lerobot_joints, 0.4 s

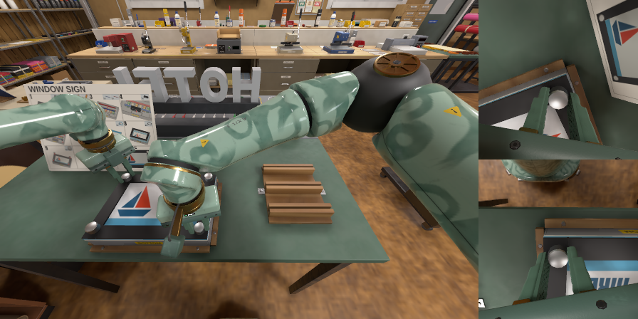R joints 116 -7 -105 102 -102 84 -113, 343 97 72, 1 1 -100, -23 97 1, 25. L joints 113 62 -109 100 124 -98 123, 502 356 71, 0 1 -100, 82 -57 -1, 25. Torso joints 264. Base. Head 0 44. Camera 180 0 452, 72 0 -70, 0 -100 0
{"right_j1.pos": 116.3, "right_j2.pos": -6.7, "right_j3.pos": -104.6, "right_j4.pos": 102.3, "right_j5.pos": -102.3, "right_j6.pos": 84.0, "right_j7.pos": -112.7, "right_grip.pos": 22, "left_j1.pos": 113.2, "left_j2.pos": 61.8, "left_j3.pos": -108.7, "left_j4.pos": 100.5, "left_j5.pos": 123.7, "left_j6.pos": -98.2, "left_j7.pos": 122.8, "left_grip.pos": 22, "t1.pos": 263.9, "forward.pos": 0.0, "left.pos": 0.0, "turn_left.pos": 0.0, "pan.pos": 0.1, "tilt.pos": 44.0}

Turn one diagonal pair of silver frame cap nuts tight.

{"right_j1.pos": 116.5, "right_j2.pos": -6.8, "right_j3.pos": -104.8, "right_j4.pos": 102.2, "right_j5.pos": -102.3, "right_j6.pos": 83.8, "right_j7.pos": -115.8, "right_grip.pos": 13, "left_j1.pos": 113.5, "left_j2.pos": 61.7, "left_j3.pos": -109.0, "left_j4.pos": 100.4, "left_j5.pos": 123.9, "left_j6.pos": -98.2, "left_j7.pos": 126.0, "left_grip.pos": 13, "t1.pos": 263.9, "forward.pos": 0.1, "left.pos": -0.1, "turn_left.pos": 0.0, "pan.pos": 0.0, "tilt.pos": 44.0}
